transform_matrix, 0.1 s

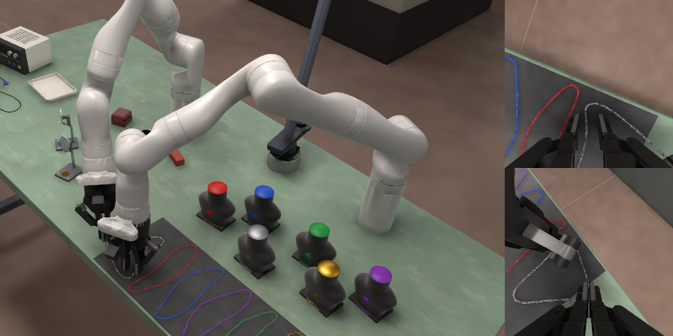R 567 -179 57, 28 29 -92, 68 -74 -2, 1. L 587 -74 32, 10 2 -99, 21 -98 0, 24. Camera 1208 551 1039, -68 -37 -63, -54 84 9
right matrix: 0.681 0.677 0.281 0.567 0.613 -0.736 0.288 -0.179 0.402 -0.024 -0.915 0.057; gripper: 0.001
left matrix: 0.974 0.207 0.097 0.587 0.205 -0.978 0.025 -0.074 0.100 -0.004 -0.995 0.032; gripper: 0.024

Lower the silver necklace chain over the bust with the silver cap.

right matrix: 0.681 0.676 0.280 0.567 0.612 -0.736 0.288 -0.179 0.401 -0.025 -0.916 0.057; gripper: 0.000
left matrix: 0.973 0.207 0.100 0.587 0.206 -0.978 0.022 -0.073 0.102 -0.001 -0.995 0.024
